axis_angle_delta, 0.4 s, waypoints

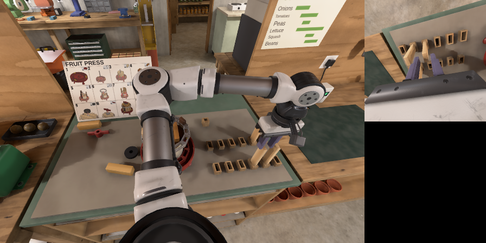R 515 -337 1038, 0 0 -100, 0 100 0, 28. Base. Camera 250 -11 1469, 69 -10 -72, -14 -99 0

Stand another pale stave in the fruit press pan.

position: 0.0 0.0 -1.3; gripper: 0.0
base: 0.0 0.0 0.0
